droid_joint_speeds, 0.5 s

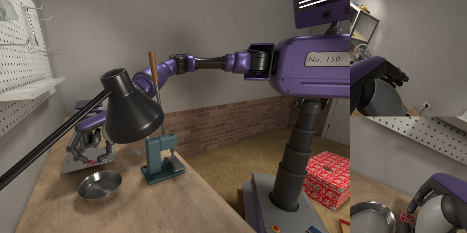R joints 99 82 -113 78 -128 37 -105, 792 -1016 82, 30 0 -96, 62 -76 19, 15, tips 30 54 196, 30 110 198, 11 78 110, -18 75 98, -39 73 89. L joints 81 28 -38 120 -130 78 -69, 726 3 660, 24 -90 -35, -97 -23 -8, 168, tips 26 19 216, 37 -182 218, 7 -183 219, -22 -184 213, -49 -181 180. Torso joints 505. Camera 1214 -529 459, -90 -29 -32, -30 95 -1

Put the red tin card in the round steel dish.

[-0.08, -0.20, -0.05, -0.20, 0.05, -0.44, -0.27, 1.00, 0.000, 0.000, 0.000, 0.000, 0.000, 0.000, 0.000, 0.000, 0.000, 0.000, 0.000, 0.000, 0.000, 0.000, 0.000, 0.00, 0.00, 0.00, 0.00, 0.00, 0.00, 0.00, 0.00, 0.000, 0.000, 0.000, 0.000, 0.000, 0.000, 0.000, 0.000, 0.000, 0.000, 0.000, 0.000, 0.000, 0.000, 0.000, 0.000]
